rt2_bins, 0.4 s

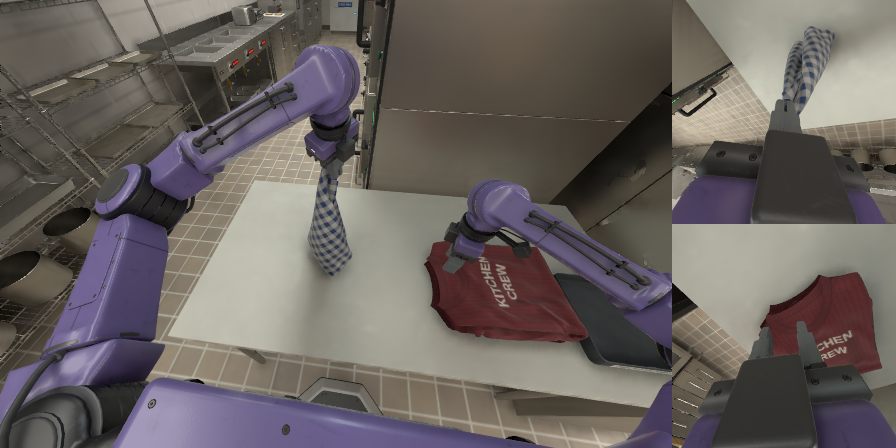R 461 -240 193, 0 0 -100, 94 -34 0, 36. L 544 71 380, 31 0 -95, -75 62 -24, 2. Base. Head 8 50. Camera 127 10 691, 64 9 -77, 14 -99 0

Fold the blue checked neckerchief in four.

0 128 128 128 128 128 128 157 108 149 103 128 138 127 255 128 128 128 128 128
